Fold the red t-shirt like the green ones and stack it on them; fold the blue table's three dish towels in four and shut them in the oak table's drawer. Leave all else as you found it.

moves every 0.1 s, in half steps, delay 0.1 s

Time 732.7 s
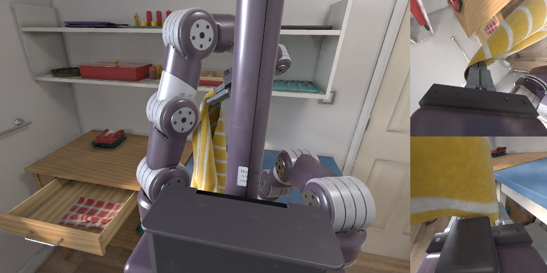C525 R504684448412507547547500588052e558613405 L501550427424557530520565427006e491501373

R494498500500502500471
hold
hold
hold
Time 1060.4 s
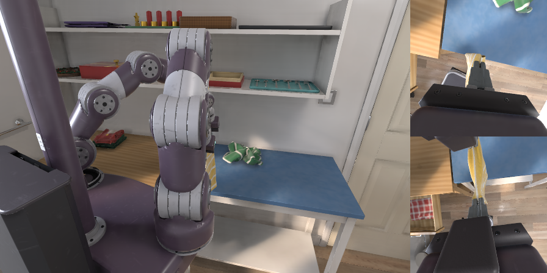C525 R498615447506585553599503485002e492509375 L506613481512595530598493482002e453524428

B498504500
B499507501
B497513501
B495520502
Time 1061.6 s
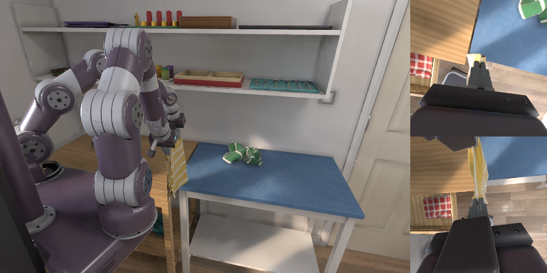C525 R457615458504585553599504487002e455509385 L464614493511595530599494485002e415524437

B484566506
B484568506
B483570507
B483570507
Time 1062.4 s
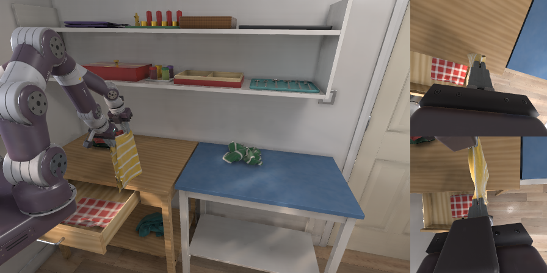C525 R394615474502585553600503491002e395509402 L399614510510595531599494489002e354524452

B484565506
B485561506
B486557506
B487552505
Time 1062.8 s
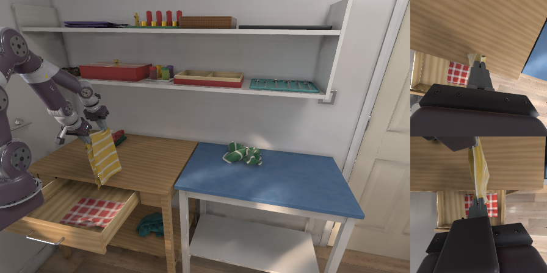C525 R364615481501585553600503493002e367509409 L369614516509595531599493491002e324524458

B488548504
B490543504
B492536504
B493530503
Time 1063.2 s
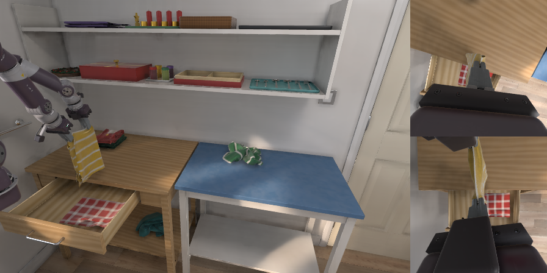C525 R343615486500585553600503494002e345509413 L347613521509595531599493492002e302524462

B494524502
B496517501
B498510501
hold
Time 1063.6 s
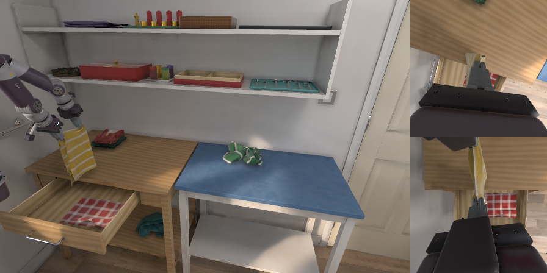C525 R332615488500585553600503495002e334509416 L337613523509595531599493492002e290524464

hold
hold
hold
hold
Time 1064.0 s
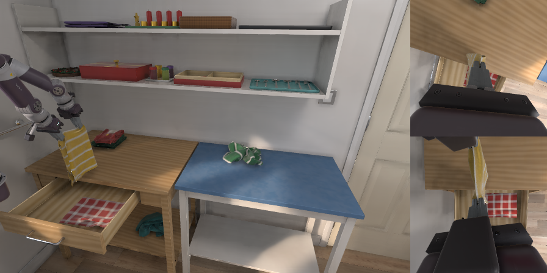C525 R333615488500585553600503495002e333509416 L337614523508595531600494493002e289524464

R496498497 L496498497500500500500
hold
R499498498
hold
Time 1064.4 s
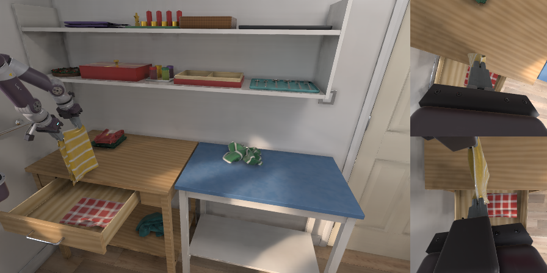C525 R333615488500585553600503495002e333509416 L337613523508595531600494492002e289524464

hold
hold
hold
hold
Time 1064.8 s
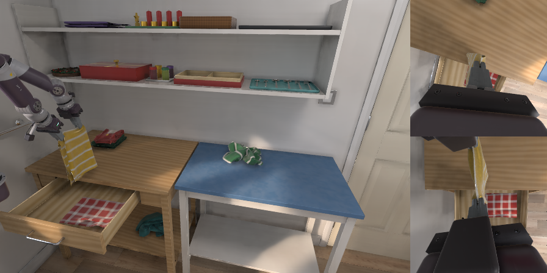C525 R333615488500585553600503495002e333509416 L337614523508595531600494492002e289524464

hold
hold
hold
hold
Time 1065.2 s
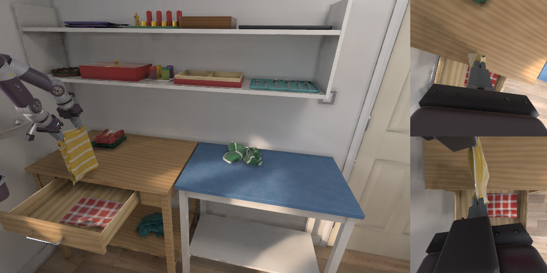C525 R333615488500585553600503495002e333509416 L337614523508595531600494492002e289524464

hold
hold
hold
R494498497 L495498498
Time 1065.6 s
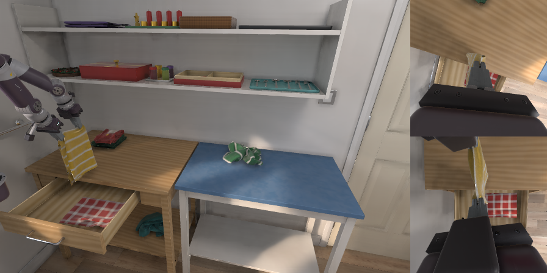C525 R333615488500585553600503495002e333509416 L337614523508595531600494492002e289524464

R473498492496502502500 L480498492498502501500
R451498485491506505500 L463500485496506502500
R439498482490506503500 L454500481496508502500
R440500484489506501500 L455500483495506503500
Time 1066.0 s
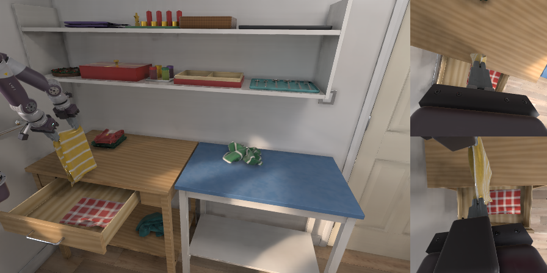C525 R328615486499586550600505493002e331506419 L333614521508595529599494490002e287522464

R444502484490506503500 L457502482495506503500
R446500483492508502500 L458504479495508503500
R447500480491508500500 L457504478495508503500
R448504478489508501500 L455506478495508503500
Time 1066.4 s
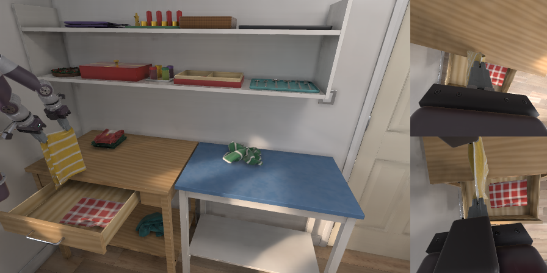C525 R315616482503590543599504486002e324504421 L323615517508596525599495484002e282518462

R449508480488510499500 L455508479494508501500
R452518478488506499500 L456516476494506501500
R457528473488502504500 L457526473493502504500
R460538471489500506500 L461538473493500504500
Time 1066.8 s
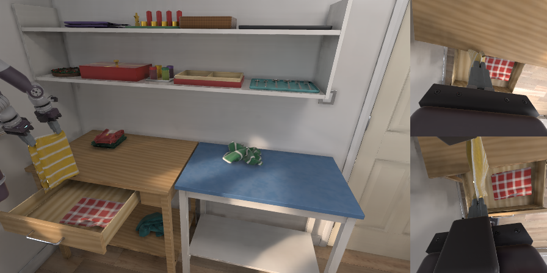C525 R304619478505593535598502481002e318506422 L313618512509598520598496480002e277515461

R463550472490500503500 L464550474495500503500
R466556477489500501500 L466556477495500503500
R468558485489500501500 L467556484495500503500
R468552494492500502500 L468550494496500502500
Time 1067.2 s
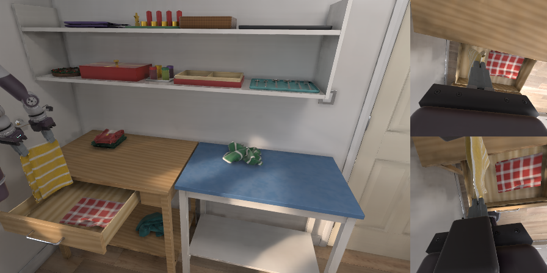C525 R297630473504596528598501480002e311511428 L305629508506599516598497480002e277517464

R467544502 L467546502
R466540504 L468540503
R469540505 L468540503
R473538505 L473540505
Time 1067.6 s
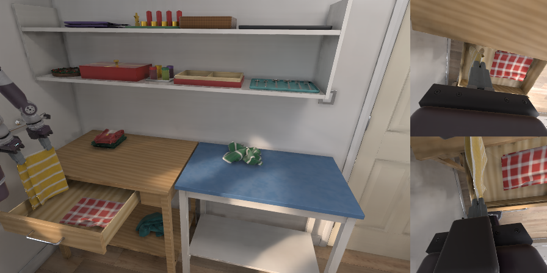C525 R290640474504597525598501480002e303519434 L298639508506599514598497480002e276523469

R481538503498500501500 L481538503500500500500
R494538501 L495538498
R505538497 L507538496
R515536494 L515538494
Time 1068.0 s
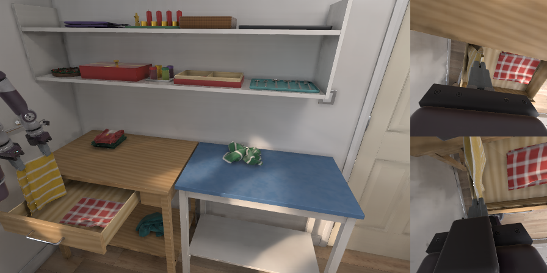C525 R286648474504597524598501480002e298527439 L295647509506599514598497480002e276529475

R521536493498500501500 L520538492
R525534491 L525536491
R527534491e507528514 L527534491500500500500
R529534491 L528532490
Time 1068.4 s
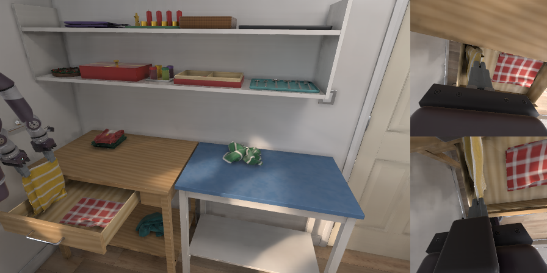C525 R291658473503597523598501480002e299534442 L299657508506599514598497480002e281536477

R533534490 L531532490
R536532488 L535532489
R539530489 L536532488
R539530489 L538530487
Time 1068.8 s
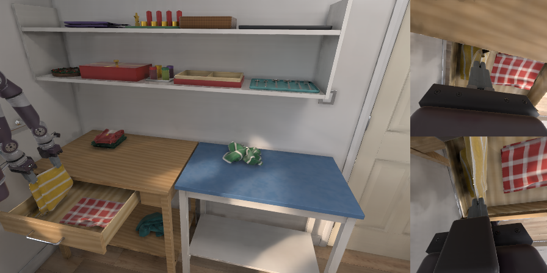C525 R297665472503597523598502480002e303540444 L306664507505599514598497480002e287543477

R540532486 L540530486
R541532488 L539532489
R541530488499500498500 L539532489
R539530489 L539532489
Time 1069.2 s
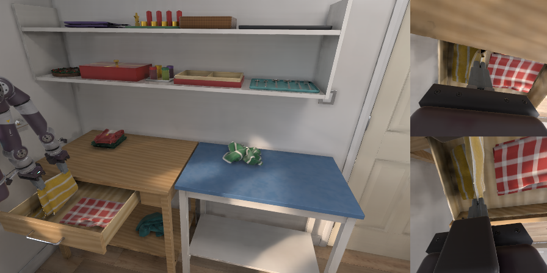C525 R307673469503597523598502480002e309547444 L315672504505599513598498480002e293551476

R539534489 L538532487
R539534489 L536532488
R539534489 L536534488
R539534489 L539534489
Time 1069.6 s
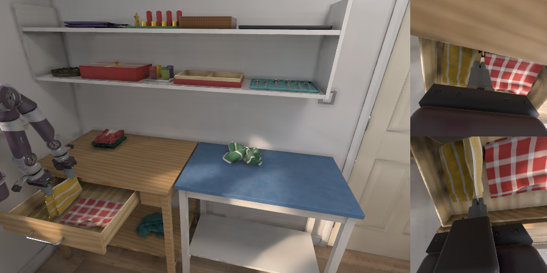C525 R315680467503597522598501480002e315554444 L323679502505599513598497480002e299559474

R541534488500500500500 L541534488
R541532488 L539532489
R541532488 L539530489
R541530488499502498500 L538530487
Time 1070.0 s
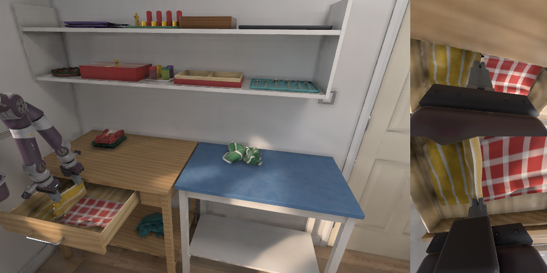C525 R324688465503598522598502481002e323561445 L332687500505599513598497480002e304568472

R541530488 L539530489
R539528489 L539528489
R539526489 L539526489
R541524488 L539524489
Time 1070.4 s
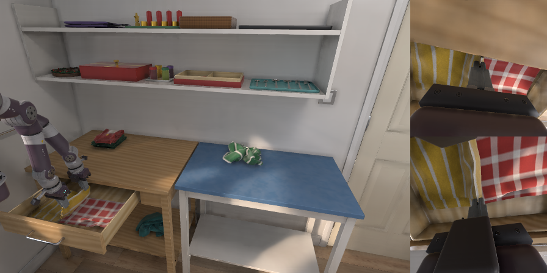C525 R333695463503598521598502480002e330568446 L341694498505599513598497480002e308577469

R540524490499500498500 L539522489500500500500
R539522489 L537522489
R539520489 L537522489
R541520488 L537520489
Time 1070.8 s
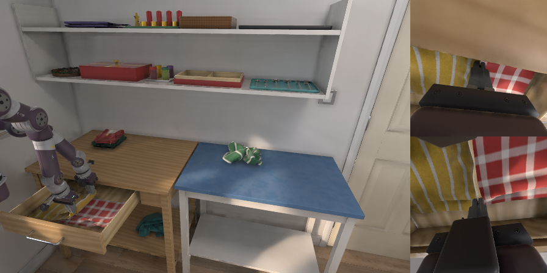C525 R341700461503598521598501480002e338573446 L350699496505599513598498480002e311587465

R540520490 L539518489
R528512492e524516481 L527512491
R512504496
L499498498
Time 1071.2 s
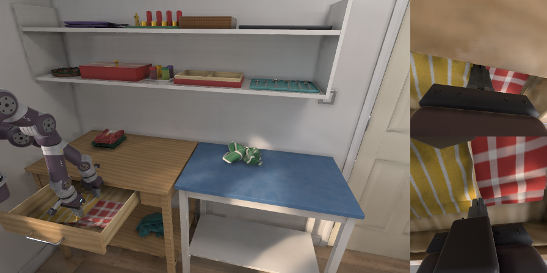C525 R349704460503598521598502480002e346578444 L357703494505599513598498480002e312596462

hold
R497498499
hold
hold
R498498501 L496498500
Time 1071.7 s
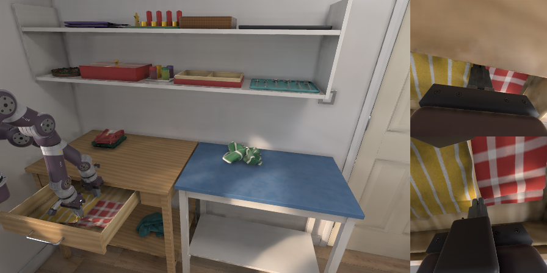C525 R348704459503598521598501480002e346578443 L357703494505599513598497480002e312596462

hold
L498498501
hold
hold
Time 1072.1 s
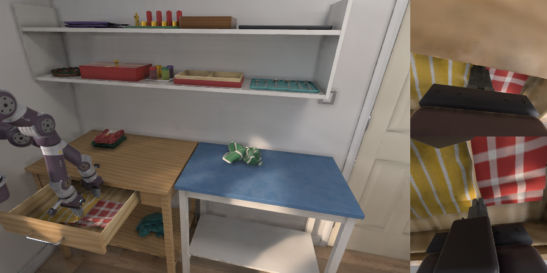C525 R348704460503598521598501480002e346578443 L357703495505599513598497480002e312596462

hold
R504498498500500500515 L503498496500500500514
R507496496500500500518 L507498496500500500518
R509496495 L507496496
R507496496500500500510 L507494496500500500511
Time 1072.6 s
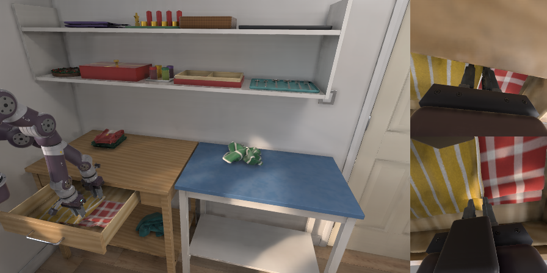C525 R349704459503598521598501480020e347578443 L358703494505599513598498480020e312597462

R508496498 L508494498
R506492499 L505492497
R504478498 L503480496
R503462496 L504462498
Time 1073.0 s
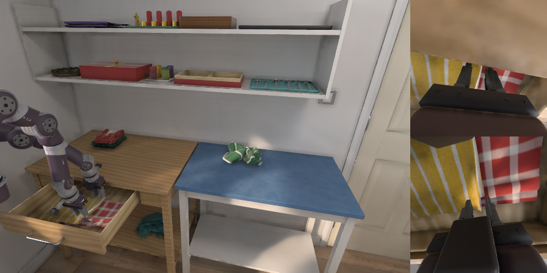C525 R351703459503598521598502480030e348577442 L360702494505599513598498480031e313598461

R503440496 L504438498
R503430496 L502428499
R501452497 L499450498
hold
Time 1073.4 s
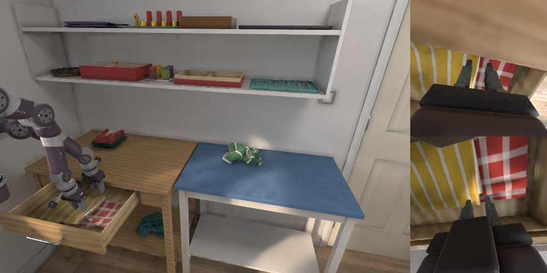C525 R352692459503598521598502480030e349565440 L361691494506599513598497480031e315585462

hold
L500498500
R499494498 L497492499
R504472498501496497500 L491468500503498496500
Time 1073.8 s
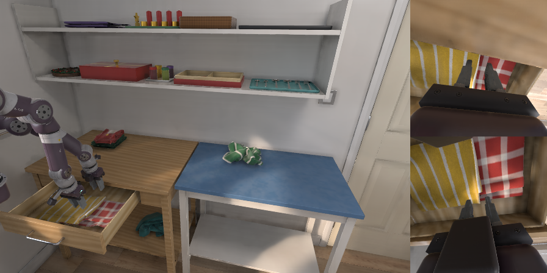C525 R352690459503598521598502480030e349564440 L361689494505599513598498480031e315584462

R508450498504492495500 L484442504504494495500
R511442499507492496500 L478432505504490495500
R512446498506492495500 L476434506504490495500
R516452501504492495500 L472438508504490495500
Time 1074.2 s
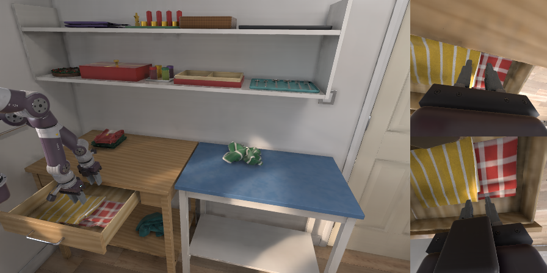C525 R354681459504597524599500484030e350556437 L358679494507598516599495484031e314571462

R515460503504490495500 L471444509503490496503
R515468503507486492500 L467450510501484493500
R517474502511482487500 L464452512501478488500
R519476501510480485500 L458456515500476487500
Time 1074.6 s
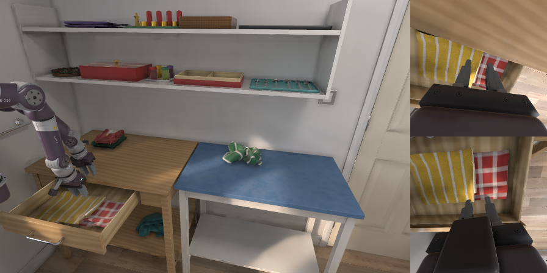C525 R358673459506596529600496492030e351548433 L352667496511598519599491493034e309557462

R520478503510482485500 L454458515498476488505
R520480503510482485500 L450460517499474489500
R522482502510482484500 L447462519499474489500
R521484505509482482500 L447464519498476488500
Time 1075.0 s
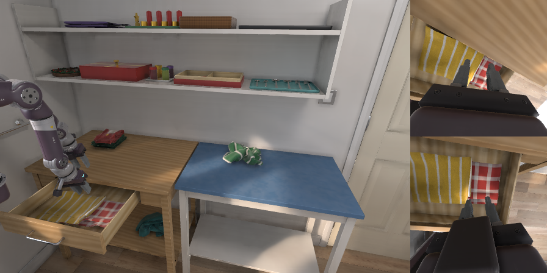C525 R362668460510592538599486506030e352546428 L343658500517596521597481511039e301546464

R521486505509482482500 L445466520500476487505
R521486505509482482500 L445468520501476488500
R520486503509482482500 L447470519499476489503
R520486503508484480500 L450472517499476489500
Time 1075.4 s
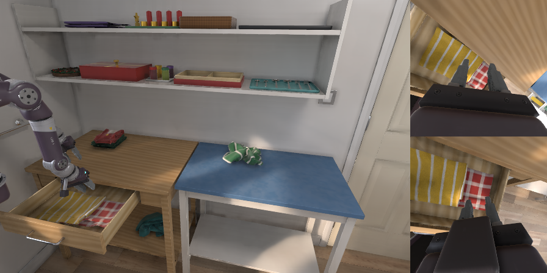C525 R367665461516588545594473519030e353546426 L331651504522594525591471529044e292538465

R518488504508484480503 L454474515501476488500
R516490501507482478500e508506503 L455476512501476488500
R516488501504482478500e510504506 L456476512500476491500e481490499
R514490502504484478500 L459476512501476493500
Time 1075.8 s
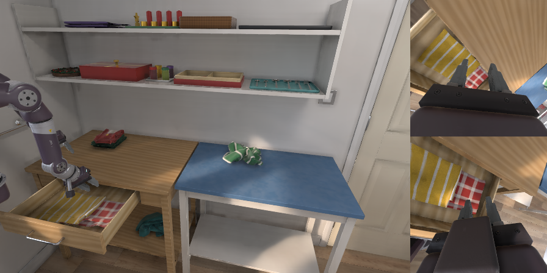C525 R371663462522582553586459529033e355546424 L321645507526592529582463545047e284532465

R514492502504484478504 L459478512503476492504
R513490500501484477500e505506504 L459478512503476492500
R513488500501484477500e508504511 L459478512501476493500
R513490500501484477500 L461480511500476491500e460500476
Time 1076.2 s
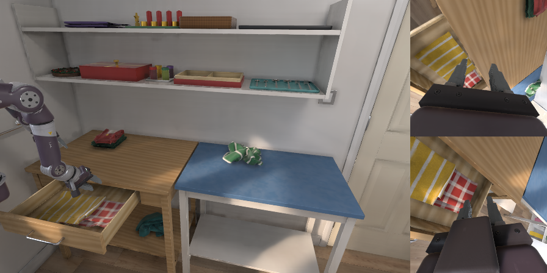C525 R375661463528577558574444538037e356547425 L312641510526590534570458558051e277529463

R514492502500486475505e504512503 L461482511502476490500e461500473
R512492501500486475500 L460482510502476490500
R510490502500486475500 L461480511502478490504
R511496499500486475500 L461488511500478491500
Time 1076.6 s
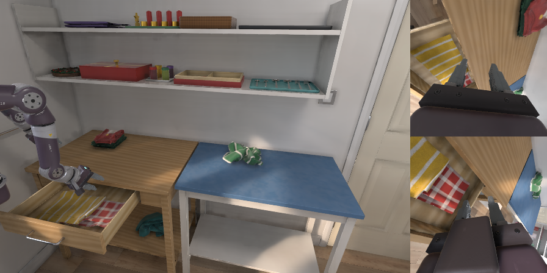C525 R378659463534571562558432546042e357549426 L305637512526588540555452569051e270527459

R512494501500486475504e509516513 L465486511502478490500
R511494499500488475500 L466486509502476490500
R508496498499488476500 L467490506503478492500
R505498497499492485500 L479494502502488495500
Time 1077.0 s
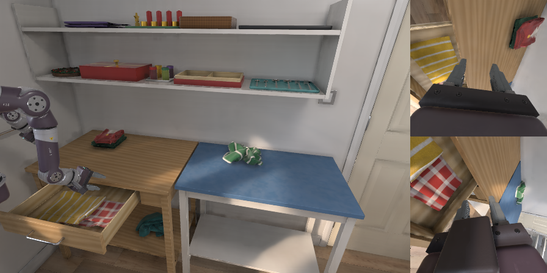C525 R380658464540564566539423551046e359552427 L297634515526586545538448577055e266525459

hold
R499498498
hold
hold
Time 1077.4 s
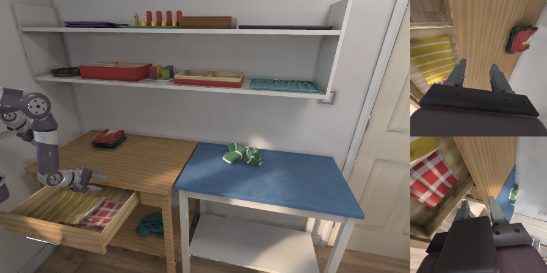C525 R381658464541561567532421553046e359554427 L294634515525585547533447578055e265525458

B500497500
B501490501
B502483502
B503476503
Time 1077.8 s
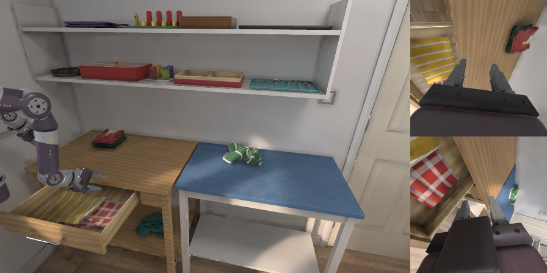C525 R382658463542561567532421553046e360554427 L295634515525585547533447578055e266525458

B504469504
B504462505
B505456505
B506451505
